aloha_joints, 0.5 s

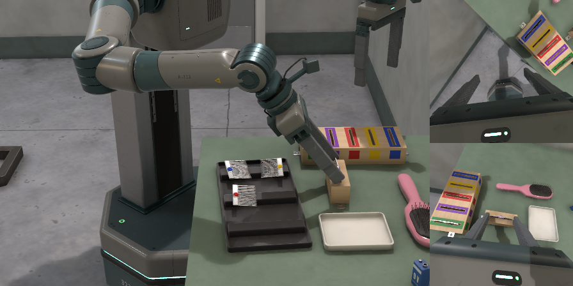R joints 86 51 -77 73 97 -64 -22, 806 -356 57, 44 39 -80, 66 -75 0, 69. L joints 101 2 -85 58 -83 100 -123, 703 -36 122, 0 0 -100, 0 -100 0, 128. Torso joints 539. Camera 1450 -1370 759, -60 64 -48, 74 67 -3
[1.766, 0.043, -1.488, 1.021, -1.453, 1.748, -2.146, 1.00, 1.502, 0.886, -1.346, 1.282, 1.699, -1.121, -0.378, 0.54, 0.539]

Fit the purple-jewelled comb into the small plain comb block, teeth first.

[1.766, 0.043, -1.489, 1.019, -1.453, 1.748, -2.147, 1.00, 1.508, 0.881, -1.343, 1.272, 1.704, -1.133, -0.385, 0.65, 0.539]
